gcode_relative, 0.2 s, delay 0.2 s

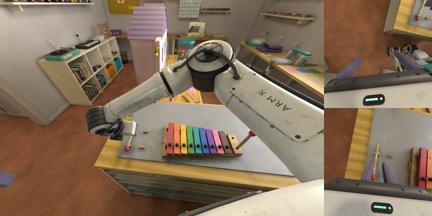R 477 59 79, 40 -15 -90, -33 -94 1, 32. L 294 373 259, 0 0 -100, 0 -100 0, 128. Base. Head -14 44. Camera 150 -19 540, 70 -17 -69, -24 -97 0

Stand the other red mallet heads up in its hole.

T1 G91 G1 X0.2 Y1.7 Z-2.4 A0.0 B-0.2 C0.1 S31.6
